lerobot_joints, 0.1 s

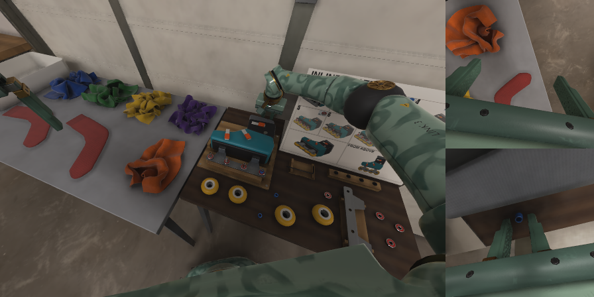R joints 90 26 -102 47 -118 80 -143, 664 -297 825, 14 -11 -98, 57 82 -1, 25. L joints 146 66 -116 118 155 -121 117, 398 320 1108, 0 0 -100, -45 89 0, 110. Torso joints 288. Base. Camera 160 -12 1315, 60 -10 -80, -16 -99 0
{"right_j1.pos": 90.2, "right_j2.pos": 25.6, "right_j3.pos": -102.1, "right_j4.pos": 47.4, "right_j5.pos": -117.5, "right_j6.pos": 79.9, "right_j7.pos": -143.0, "right_grip.pos": 23, "left_j1.pos": 146.0, "left_j2.pos": 66.1, "left_j3.pos": -115.8, "left_j4.pos": 117.5, "left_j5.pos": 155.1, "left_j6.pos": -120.6, "left_j7.pos": 117.1, "left_grip.pos": 100, "t1.pos": 288.2, "forward.pos": 0.0, "left.pos": 0.0, "turn_left.pos": 0.0}

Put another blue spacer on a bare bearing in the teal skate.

{"right_j1.pos": 89.2, "right_j2.pos": 24.9, "right_j3.pos": -101.9, "right_j4.pos": 46.0, "right_j5.pos": -117.4, "right_j6.pos": 78.9, "right_j7.pos": -143.1, "right_grip.pos": 23, "left_j1.pos": 146.0, "left_j2.pos": 66.1, "left_j3.pos": -115.8, "left_j4.pos": 117.5, "left_j5.pos": 155.1, "left_j6.pos": -120.6, "left_j7.pos": 117.1, "left_grip.pos": 100, "t1.pos": 288.2, "forward.pos": 0.0, "left.pos": -0.1, "turn_left.pos": 0.0}
